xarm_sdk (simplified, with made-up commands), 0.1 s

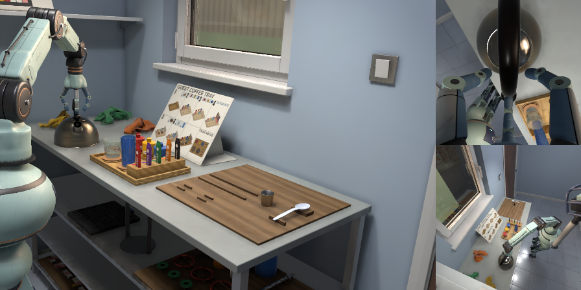R 417 489 162, -1 -1 -100, 63 -78 0, 66, tips 0 -41 147, 35 21 147, -35 20 147. Base. Camera -361 -1270 560, 65 71 -28, 75 -66 5
arm.set_servo_cartesian([417.1, 488.6, 162.4, -179.8, 0.7, 39.1])
arm.set_gripper_position(393)
arm.move_thumb(0.0, -41.0, 146.7)
arm.move_index(35.4, 20.8, 146.8)
arm.move_middle(-35.1, 20.4, 146.9)
base.move(0.0, 0.0, 0.0)

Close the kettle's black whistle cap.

arm.set_servo_cartesian([413.8, 478.8, 152.4, -179.8, 0.6, 39.1])
arm.move_thumb(0.0, -41.4, 146.9)
arm.move_index(35.1, 20.7, 146.8)
arm.move_middle(-35.1, 20.1, 147.2)
